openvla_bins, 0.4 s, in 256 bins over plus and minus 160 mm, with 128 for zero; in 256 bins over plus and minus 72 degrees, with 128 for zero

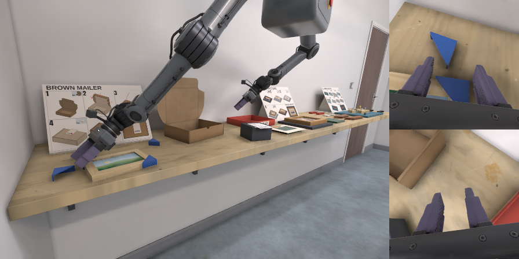R 265 -138 1200, -71 68 20, 5 -23 97, 36. L -378 98 628, -61 72 -34, -64 -19 75, 64. Base. Camera 1179, 2 -97 -23

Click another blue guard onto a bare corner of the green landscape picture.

128 128 128 128 128 128 97 124 101 111 129 132 128 201 128 128 128
